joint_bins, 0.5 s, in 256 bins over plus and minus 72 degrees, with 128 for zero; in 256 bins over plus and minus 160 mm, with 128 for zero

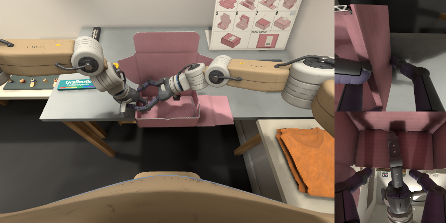R joints 71 11 -100 72 -19 16 -29, 419 107 89, 1 86 -50, -100 0 -1, 69, tips 0 -42 146, 0 44 147. L joints 82 22 -103 93 -59 -14 69, 418 122 21, 17 -21 -96, -1 98 -21, 6, tips 0 6 145, 0 -17 145. Torso joints 511. Base. Head 0 60. Camera 85 0 563, 50 0 -87, 0 -100 0

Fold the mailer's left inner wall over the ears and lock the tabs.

128 128 128 127 128 128 128 148 128 127 128 128 127 128 128 128 128 128 128 128 128 12 128 129 128 128 126 128 128 128 128 128 128 128
